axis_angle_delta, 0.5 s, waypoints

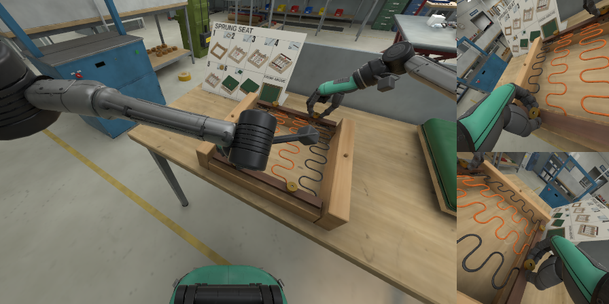R 637 -321 83, 2 3 -100, 48 88 4, 17, tips 14 30 124, 24 63 125, 6 62 125, -10 40 64, -21 39 57. L 424 -25 83, 3 1 -100, -98 -18 -3, 18, tips 15 -31 124, 24 -64 125, 6 -64 126, -10 -40 64, -21 -39 57. Base. Head 0 38. Camera 176 0 416, 64 0 -77, 0 -100 0

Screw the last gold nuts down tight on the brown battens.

right position: -0.1 0.1 0.0; rotation: -0.01 0.01 -1.00 46.4; gripper: 0.2; thumb: 0.3 1.7 -0.5; index: -0.2 -1.1 -0.3; middle: 0.0 -0.8 -0.3; ring: 0.0 0.0 -0.4; little: 0.0 0.1 -0.4
left position: 0.0 0.0 0.1; rotation: -0.01 0.00 -1.00 47.0; gripper: 0.3; thumb: 0.1 -1.7 -0.6; index: -0.1 0.7 -0.2; middle: 0.0 0.9 -0.3; ring: 0.0 0.0 -0.4; little: 0.0 0.0 -0.4
base: 0.0 0.0 0.0
